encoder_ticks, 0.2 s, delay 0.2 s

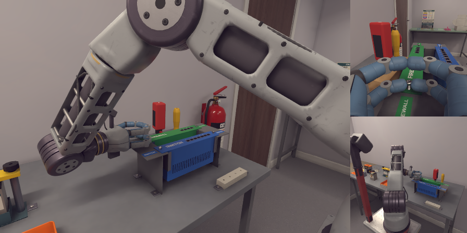R joints -35 55 89 -68 103 -125, 846 113 163, 17 -98 -4, -98 -18 3, 0, tips 19 -8 130, 18 5 130, -18 11 130, -18 -11 130. Torso joints 379. Base. Camera 336 412 377, 74 -61 -27, -63 -78 3
1646,2669,3062,1274,3219,622,0,19,-8,130,18,5,130,-18,11,130,-18,-11,130,379,0,0,2048

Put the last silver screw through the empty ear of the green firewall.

1646,2670,3062,1274,3219,623,22,19,-20,131,18,20,131,-18,20,130,-18,-20,130,379,0,0,2048
